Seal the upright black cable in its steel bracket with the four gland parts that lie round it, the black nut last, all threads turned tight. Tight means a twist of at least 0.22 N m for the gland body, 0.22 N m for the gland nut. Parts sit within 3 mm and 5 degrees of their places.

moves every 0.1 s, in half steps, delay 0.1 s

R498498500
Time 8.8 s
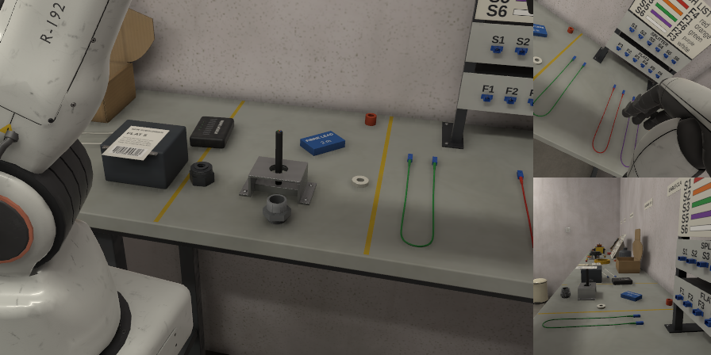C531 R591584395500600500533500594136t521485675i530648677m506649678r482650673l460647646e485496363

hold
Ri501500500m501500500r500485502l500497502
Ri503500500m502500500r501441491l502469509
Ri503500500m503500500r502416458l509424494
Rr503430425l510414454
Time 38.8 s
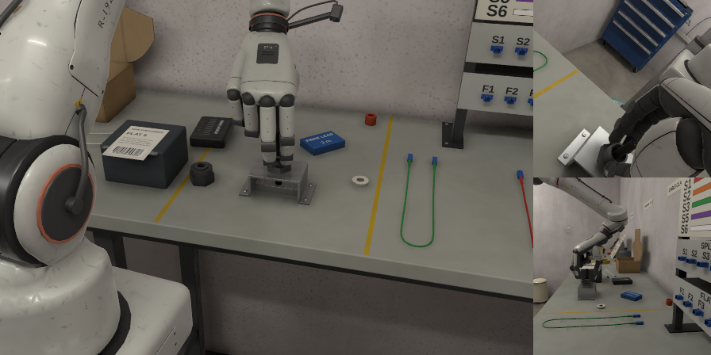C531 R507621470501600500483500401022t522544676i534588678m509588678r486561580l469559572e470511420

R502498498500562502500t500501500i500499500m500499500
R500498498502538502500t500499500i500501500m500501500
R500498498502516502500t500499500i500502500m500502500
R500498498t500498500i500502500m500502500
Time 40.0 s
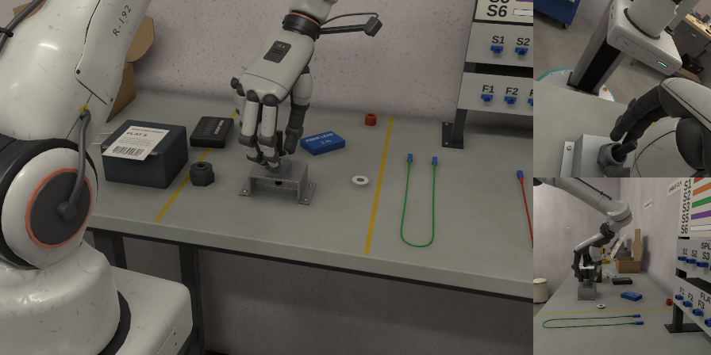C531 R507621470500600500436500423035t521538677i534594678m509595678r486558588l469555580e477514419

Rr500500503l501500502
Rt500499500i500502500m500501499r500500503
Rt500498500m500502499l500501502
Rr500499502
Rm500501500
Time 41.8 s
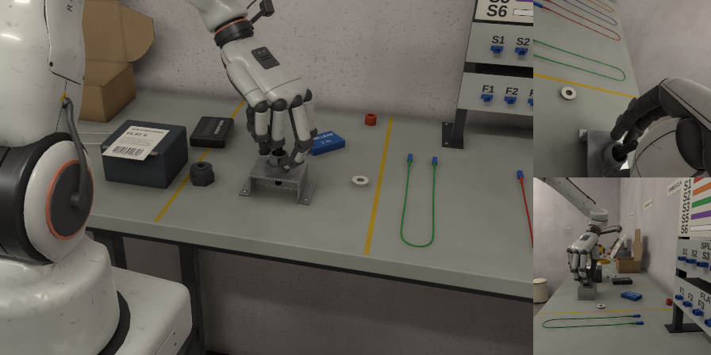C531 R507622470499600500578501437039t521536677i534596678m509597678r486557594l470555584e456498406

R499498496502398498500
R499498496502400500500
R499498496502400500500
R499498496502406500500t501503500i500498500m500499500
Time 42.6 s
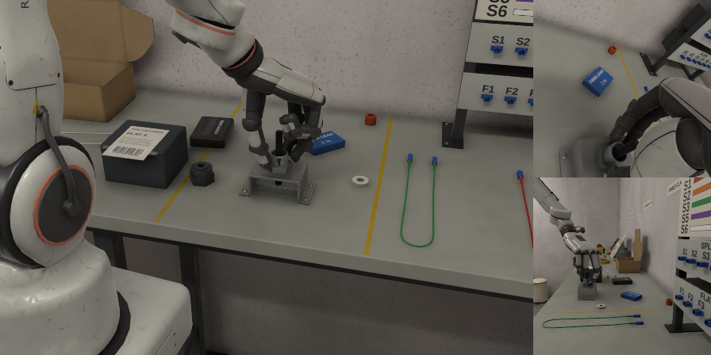C531 R507622469501600499579500561030t522541677i534592678m509593678r486557594l470555584e451487377

Rt500504500m500496500
Rt500503499i499499500m500499500
Rt501513496i498494498m500495498r500501497l501500498
Rt502522493i498490497m499491496r500500496l501501496
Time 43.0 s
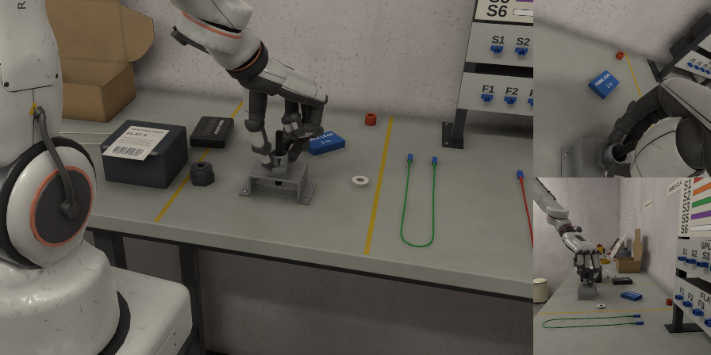C531 R507622469500600500576500565024t522544677i534589678m509590678r486557594l470555584e451487376

R500498498500514500500t501519494i499491497m499492497r500500496
R500498498500532500500i499490497m500492497r500500496l501501496
R500498500500556500500r500500496l501501497
R502498500500578500500t502517495r500500496l501501497
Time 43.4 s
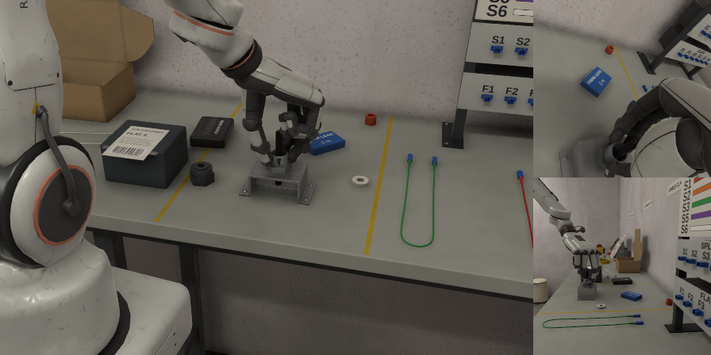C531 R506622469500600501586500551021t521546676i534589678m509589677r486557588l470557579e451487377

R500498500498592500500t502516495r499501496l500501497
R500498500498600500500i498492498m499493498r499501496l500500497
R500498500498602500500t502516496m499494498r500501496l500501497
R500498500498602500500t502515496r500501496l500501497
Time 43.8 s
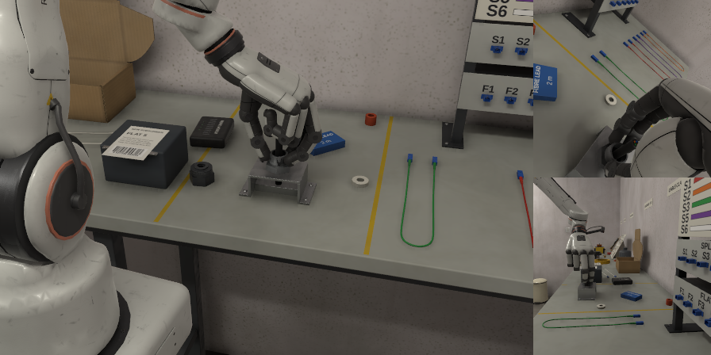C531 R506622470500600501599500483022t521545676i534588678m509588677r486558584l470558575e452491391

R502498500498602502500i499493498m500495498
R500498498498600502500t502514496i499494498r499502498l500501498
R500498498498604502500t501513497m500496498
R502498498498602502500t501512497r499502499
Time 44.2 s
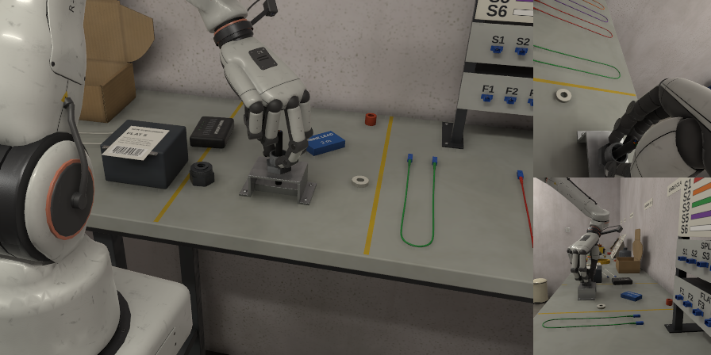C531 R507622470501600501560500420022t522545676i534588678m509588678r486559580l469559573e457500409

R502498498500602502500i499494498r500502499
R502498498500602502500t501511497
R501498496501602504500
R501498496503600504500t501510497i499495498m500497499
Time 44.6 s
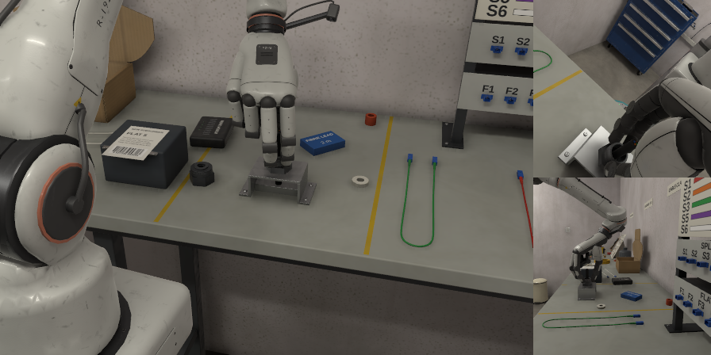C531 R507622470501600499487500401022t521545677i534588678m509588677r486561579l469560572e467510419

R501496496502582502500t501505499i499498500m500499500
R500496498502558502500t500501500i500501500m500501500
R500496498503532504500t501499500i500502500m500501500
Rt501499500i500502500m500502500
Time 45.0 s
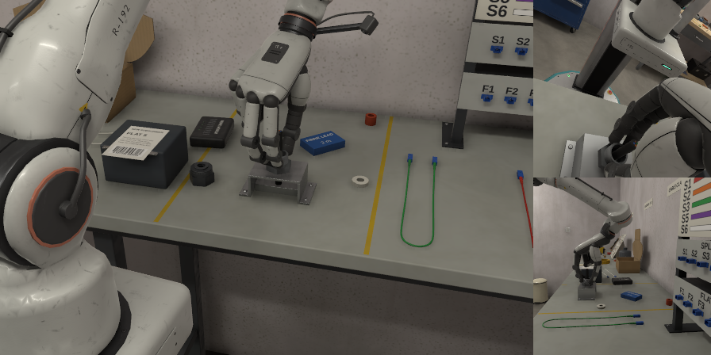C531 R507621470501600499438500422025t520543677i534589678m509589677r486561579l469560572e476514419

Rt501498500i500502500m500503500
Rt500497500i500504500m500504500
R500500498t500496500i500504500r500497506l501498505
Ri500503500m500502500r500498505l500498505
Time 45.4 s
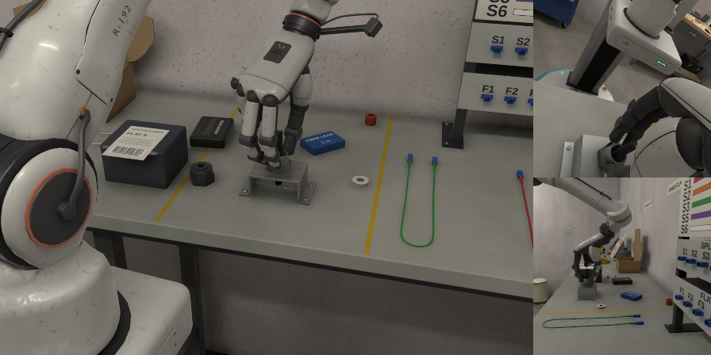C531 R507621470500600500436500423031t521540677i534592678m509593677r486561579l469559572e477514418

Rt501500500i500501500r500497509l501497508
Rt500498500i500503500m500503500r500499506l500499505
Rr500500505l500500504
Rr500500503l500500502
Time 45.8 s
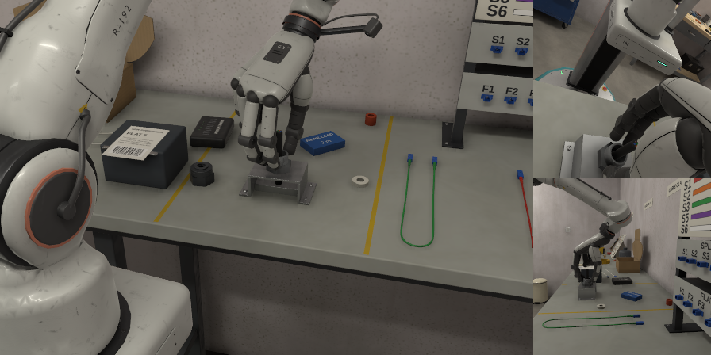C531 R507621470500600500436500423036t521538677i534595678m509595677r486558589l469556581e477514418

Rr500500503l501500502
R500498498500488500500l501500502
R500498498500470500500r500499502l501500502
R498498498500444498500
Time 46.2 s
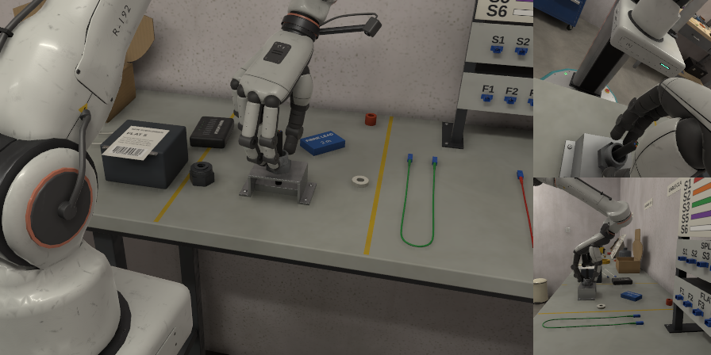C531 R507621470499600500442500419039t521537677i534597678m509597678r486558592l470556583e477514419

R498498498500420498500l500499501
R496498499500406498500
R498498498500398498500
R498498498498398498500l501500500
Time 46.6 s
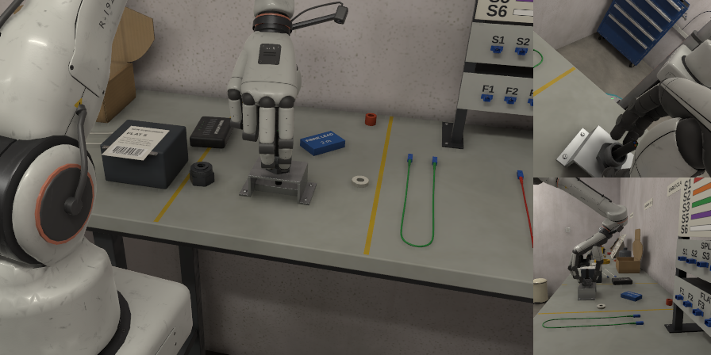C531 R507622470499600501498501400039t521536677i534597678m509597678r486557593l469556584e469510419

R498498498498396498500
R500498498500398498500
R500498498500398498500
R499498496500398498500
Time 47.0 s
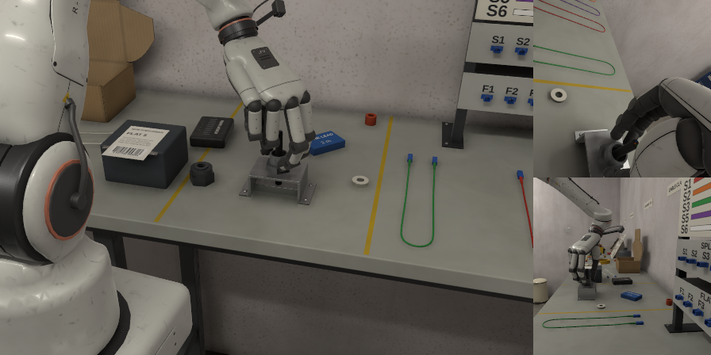C531 R507622470499600500568500427039t521536677i534597678m509597678r486557593l470556584e458501410

R499498496502398498500
R499498496502398500500
R499498496502400500500
R499498496502400500500
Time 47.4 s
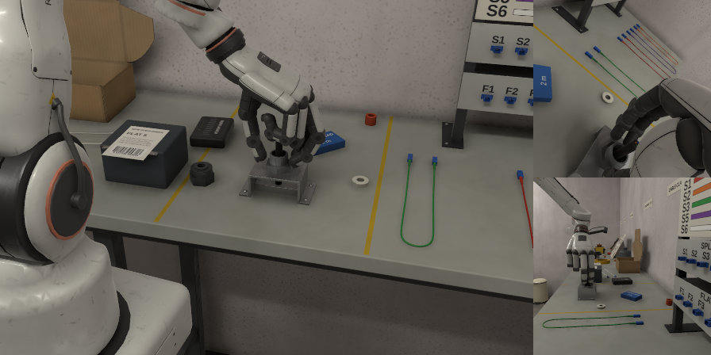C531 R507622470499600499600501495039t521536677i534597678m509597678r486557593l470556584e453492393

R499498494502404500500t500502500i500499500
R499498494502422500500t500506500i500495500m500496501
R499496496502444500500t500506500m500495501
R502496498504466499500t500506500i500495500m500495500
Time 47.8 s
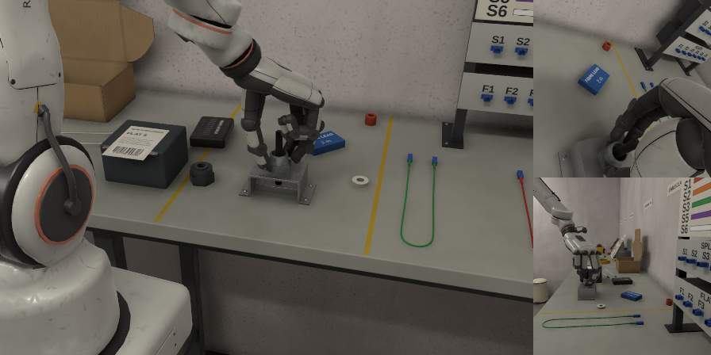C531 R507622469500600499582501557033t521540677i534594678m509595678r486557593l470556584e451488379

Rt500505500i500495500m500499499
Rt500501500i500498500m500498499
Rt501510497i499496499m500493498r500501498l500500498
Rt502517494i498493497m500490496r500500496l500500496
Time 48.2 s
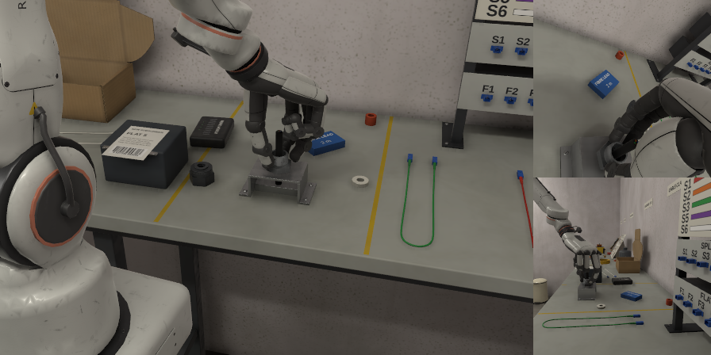C531 R507622469500600500576500565026t521543677i534590678m509592678r486557593l470556584e451487377

R500498500t501510497i499496499m500495499r500500496l501501496
R500498500500510500500i499496498r500500496l501501496
R500496500500528500500t502512497i499494499m500497499r500500496l501501497
R500498500500552500500t502514496i499493498m500495498r500501496l500501497
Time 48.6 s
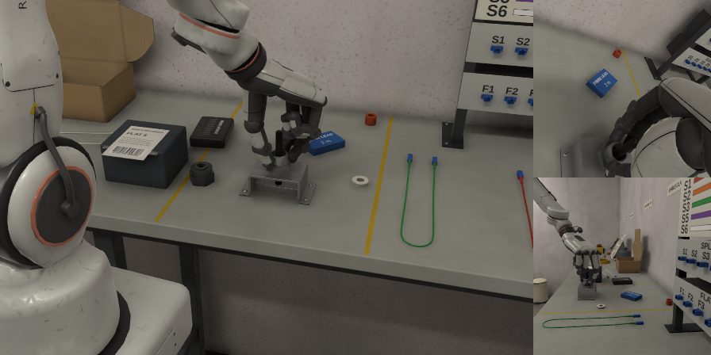C531 R507622469500600500580500560022t521545676i534590678m509589677r486557588l470557579e451487377

R500498502500576500500t502515496r500501496l500501497
R500498502500590500500t503518494i499492497m500494497r499501496l500501497
R500498502498600500500t503521494i498490497m500492497r499501496l500501497
R500496502498602500500t503520494r499501497l500501497
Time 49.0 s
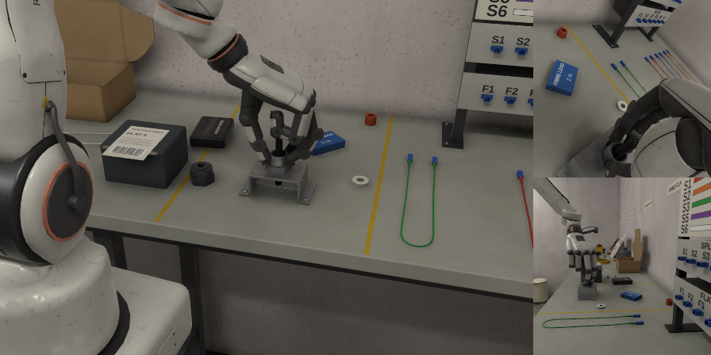C531 R506622469500600501600500506021t520545676i534589677m509588677r486558583l470558575e451489385

R500496502498602500500r500501497
R500496500498602500500r500502498l500501498
R502496500498602502500t504519495i499492498m499493498
R502496500500602502500t504518495r499502499
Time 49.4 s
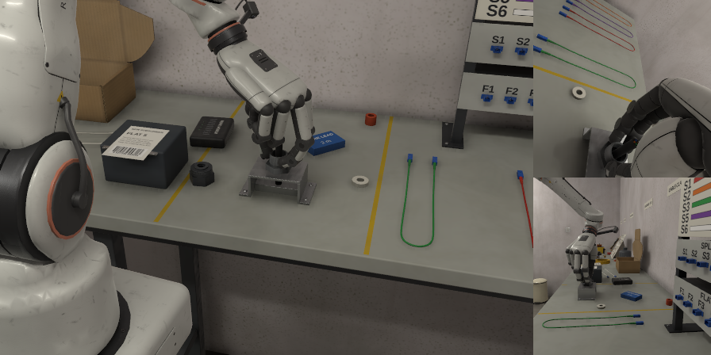C531 R506622470501600500576500435021t520546676i534589678m509588677r486560580l469559572e455497404

R502496500500604502500t503517495m500494498
R502496498500602502500t503516496i499493498
R504496497500602502500t502514496m500495498
R504496497500600502500t502513496i499494498m500496498
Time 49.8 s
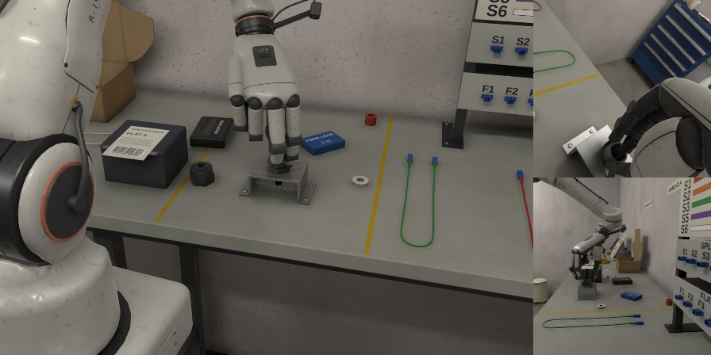C531 R506622470501600500510500401021t521545677i534589678m509587677r485561579l469560572e464507417

R504496497500602502500t502512496
R501496496501586504500t501506498i499497499m500498499
R501496496503562504500t501500500i500500501m500499500
R501496496502538502500t501500500i500501500m500501500
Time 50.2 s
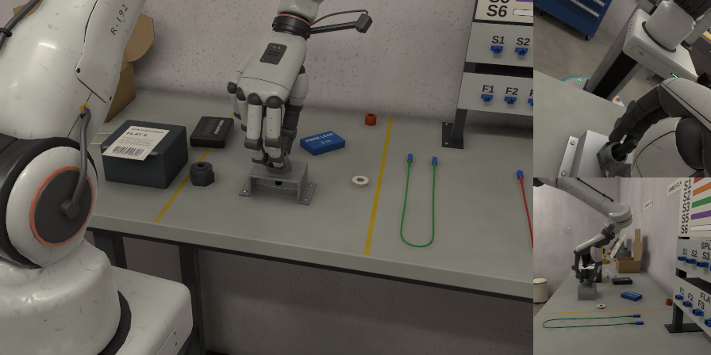C531 R507622470500600499445499416023t520544676i534588678m509588677r485561579l469560572e475514420

Rt501499500i500502500m500502500
Rt501499500i500503500m500503500
Rt501498500i500504500m500503500
R500498498t501495500i500504500m500504500r500500504l501498504
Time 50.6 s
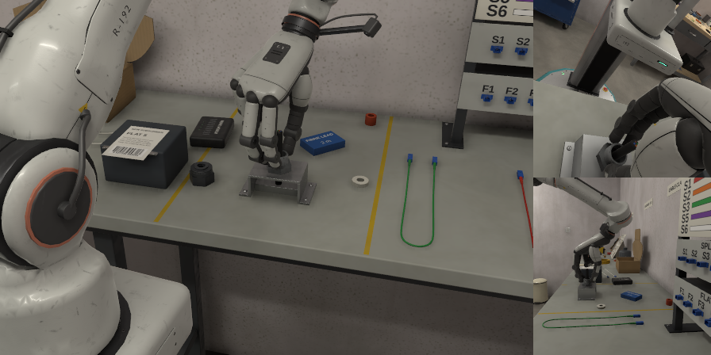C531 R507622470500600500436500423028t520542677i534591678m509590677r485561579l469560572e477514419

Rt501496500r500498505l500498504
Rt500498500m500503500r500497510l501497508
Rt500498500i500502500m500503500l500499505
Rr500500505l500501504
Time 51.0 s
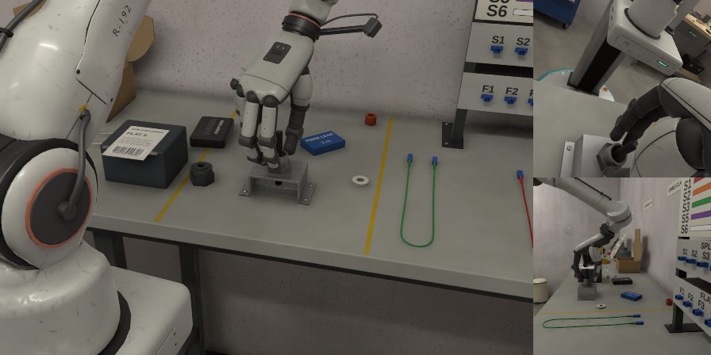C531 R507621470500600500437500423035t521538677i534595678m509594677r485558587l469557579e477514419

Rr500500503l501500502
Rr500500503l501500502
R500498498500492500500
R500498498500476500500r500500502l500500502
R498498498500450500500
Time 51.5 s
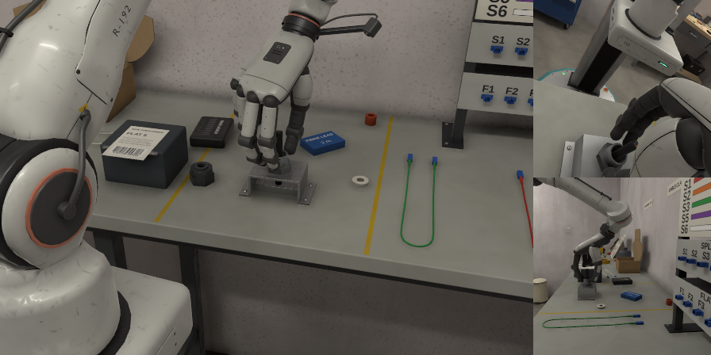C531 R507621470500600500438500421038t521536677i534596678m509596677r486558592l469557582e477514419

R498500498500422500500l501499501
R498498500500406498500l501499501
R498498498500400498500
R498498498500398498500
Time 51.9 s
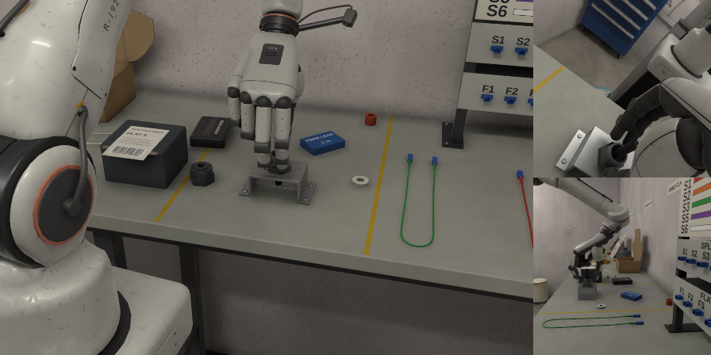C531 R507622470499600500486500401039t521536677i534596678m509596677r486558594l470556584e470511419

R498498498500396498500
R498496498500398498500
R497498496500398498500
R499498496500398498500
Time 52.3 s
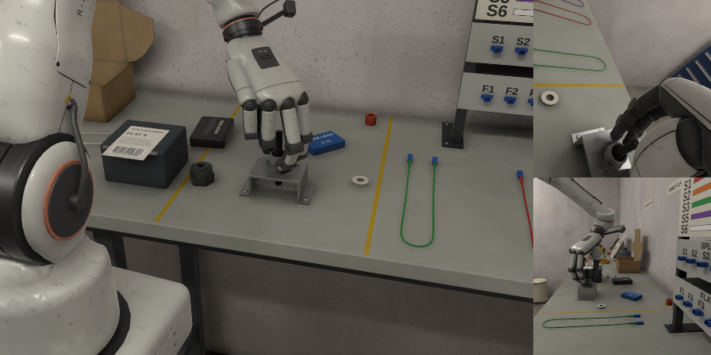C531 R507622470499600500559501419039t521536677i534596678m509596677r486558594l470556584e459501411

R499498496500400498500
R499498496500414498500t500506500i500495500m500496500
R497498496502436500500
R498498498502462500500i500495500m500496500
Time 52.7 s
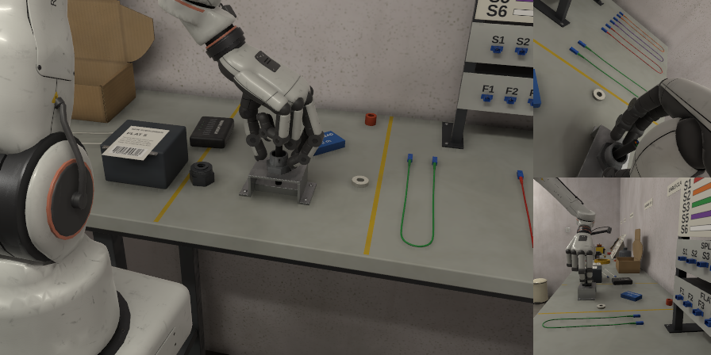C531 R507622470500600499598500478037t521537677i534595678m509595677r486558594l470556584e453493396

Rt500505500i500495500m500496500
Rt500504500i500495500m500496500
Rt500504500i499500500m500496501
Rt501503499i499497499m500499500
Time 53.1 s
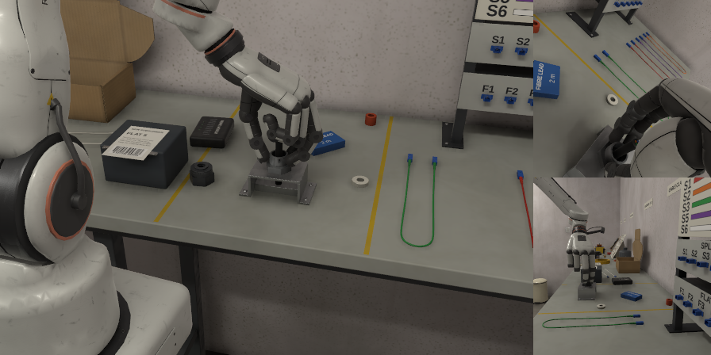C531 R506622470500600499600500495025t521544677i534590679m509590678r486558594l470556584e452491391

Rt501511497i499494498m500496498r500500496l501500497
R500500498500508500500i499493498
R500498498500524500500t501509497r500500496l501501496
R502498498500550500500t501510497i499493498m499495498r500500496l501501496
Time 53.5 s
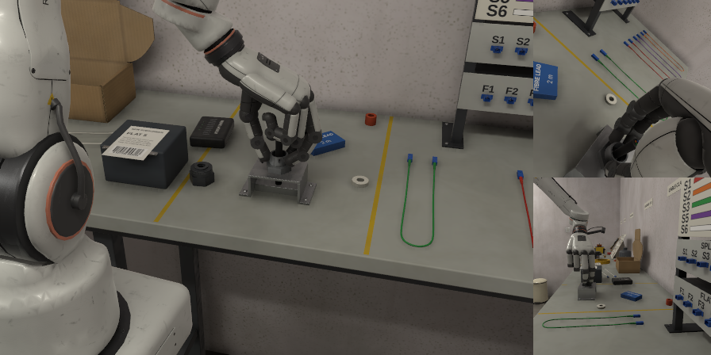C531 R506622470500600500600500490023t521545676i534589678m509590678r486557590l470556581e452491392

R502498500500578500500t501511497i499492498m499494498r500500496
R500498500500594500500t502518495i498490497m499492497r500501496l500501497
R500498500500602500500t504528491i497486496m500489496r500501496l500501497
R500498498500602502500t504529490i497485495m500488495r500501496l500501497
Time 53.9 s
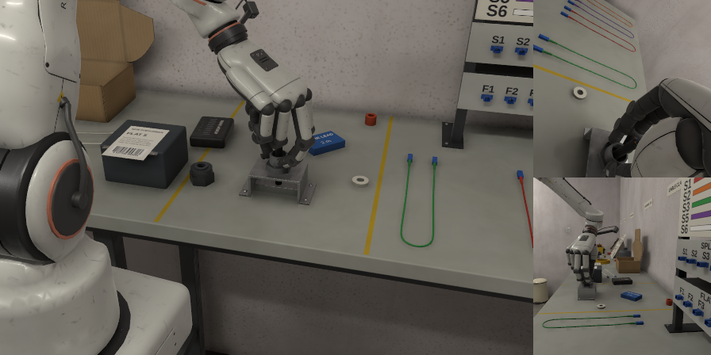C531 R506622470501600500577500436021t520546676i534588678m508588677r486558586l470557577e455497404

R502498498500604502500m500488495r500501496l500501497
R502498498500604502500i497484495r500501497l500501497
R502496498500604502500r500501497
R501496496500600502500
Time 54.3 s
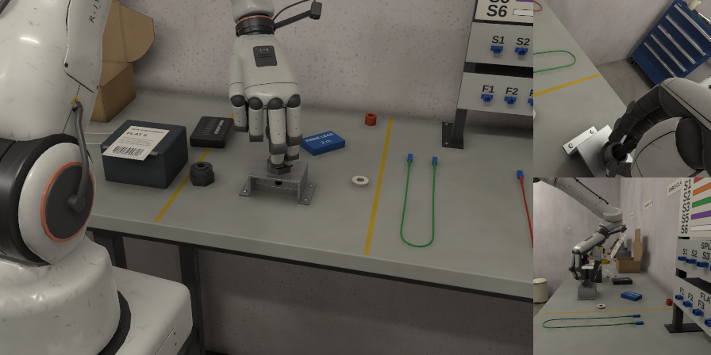C531 R507622470501600500510500400020t520546676i534588678m509588677r486559581l469559573e464507417

R501498496500600502500t506529490r499502499
R499496496503588504500
R497496496503562504500t512529490i497487495m499486494r499502499
R496496499502540502500
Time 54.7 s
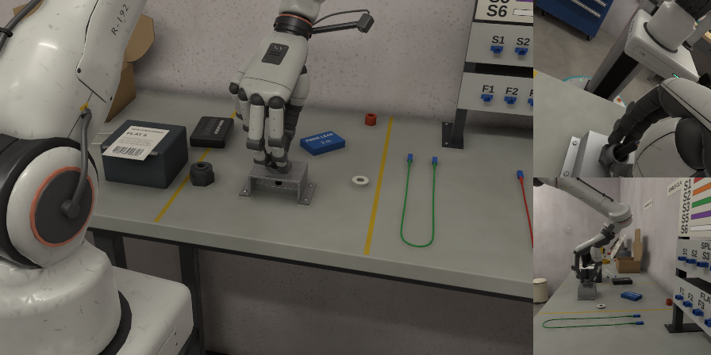C531 R508622470501600499446500416019t513547676i534585678m509590678r486560580l469559572e475514420

R494496499t516529490i497489496
hold
hold
Rt508515496i499494498m499492497
